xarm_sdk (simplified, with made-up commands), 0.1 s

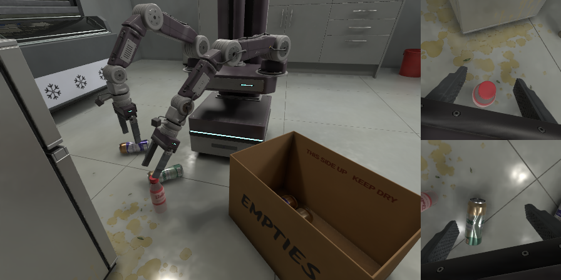R 469 -349 257, 0 0 -100, -48 -88 0, 110. L 607 -175 219, 52 -34 -79, -55 -83 0, 78. Camera 1106 233 705, -81 -28 -52, -31 95 -3
right.set_servo_cartesian([469.4, -348.6, 256.8, -179.7, 0.1, -28.7])
right.set_gripper_position(850)
left.set_servo_cartesian([606.9, -174.7, 218.6, -179.9, -38.1, -33.4])
left.set_gripper_position(603)

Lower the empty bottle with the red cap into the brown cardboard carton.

right.set_servo_cartesian([469.5, -348.6, 256.3, -179.8, 0.1, -28.7])
left.set_servo_cartesian([606.4, -174.5, 204.5, -179.9, -38.1, -33.4])
